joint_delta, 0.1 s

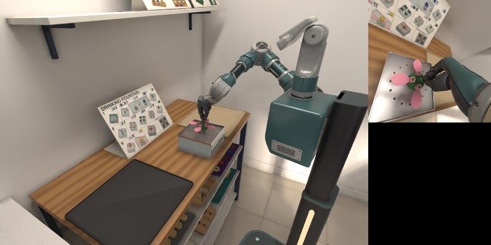R joints 117 23 -112 120 70 -84 109, 483 -1 1044, 1 -7 -100, 98 -20 2, 0, tips 15 42 124, 24 49 125, 6 50 124, -10 41 62, -21 40 56. Torso joints 706. Base. Camera -127 785 1565, 61 -63 -48, -73 -68 -3

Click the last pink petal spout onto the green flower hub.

R509523508504510505475500t501501499i500502500m500502500r500500502l500500502 B500500500
